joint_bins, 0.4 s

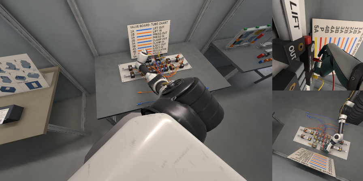R joints 24 30 46 -31 -36 9, 493 -663 63, -15 -76 -63, 98 -19 0, 10, tips 17 29 107, 18 65 107, 7 43 73, -10 40 63, -22 39 56. Torso joints 429. Base. Head -45 60. Camera 40 -53 695, 35 -35 -87, -71 -71 0

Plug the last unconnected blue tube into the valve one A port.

89 128 207 110 92 145 27 128 129 128 128 127 128 128 128 128 128 128 128 128 128 129 128 128 128 128 128 128
